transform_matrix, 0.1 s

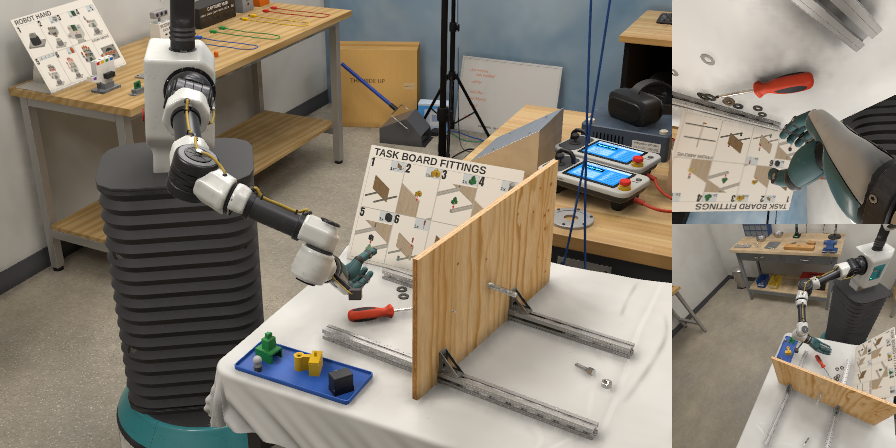R 415 -503 864, 74 67 8, -17 29 -94, 50, tips 15 14 125, 21 79 126, 4 79 125, -12 80 122, -27 81 110. Base. Camera 180 -2319 1853, 8 90 -44, 99 -11 -3
matrix: 0.655 -0.166 0.738 0.415 -0.681 0.293 0.671 -0.503 -0.327 -0.942 0.079 0.864; gripper: 0.050; thumb: 0.015 0.014 0.125; index: 0.021 0.079 0.126; middle: 0.004 0.079 0.125; ring: -0.012 0.080 0.122; little: -0.027 0.081 0.110
base: 0.000 0.000 0.000

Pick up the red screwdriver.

matrix: 0.713 -0.204 0.671 0.425 -0.659 0.132 0.740 -0.513 -0.239 -0.970 -0.040 0.880; little: -0.027 0.082 0.110
